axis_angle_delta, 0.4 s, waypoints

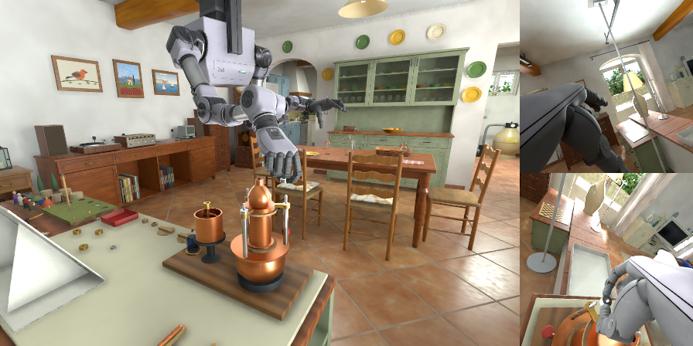R 672 -328 291, -1 -1 -100, 96 -28 0, 6, tips 16 31 108, 22 59 110, 5 45 65, -12 42 57, -28 39 52. L 457 248 426, 66 -26 -71, -75 -13 -65, 96, tips 15 12 123, 26 -105 124, 5 -106 125, -16 -106 122, -40 -102 103. Base. Camera 1056 -781 467, -69 68 -25, 70 71 -1

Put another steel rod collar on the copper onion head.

right position: 0.9 0.0 -2.6; rotation: -0.38 -0.72 0.58 0.9; gripper: 0.0; thumb: 0.1 0.4 -0.1; index: 0.0 -0.4 -0.2; middle: 0.0 0.0 0.0; ring: 0.0 -0.1 0.1; little: 0.0 -0.1 0.1
left position: 0.0 0.0 0.0; rotation: -0.30 0.52 -0.80 0.1
base: 0.0 0.0 0.0
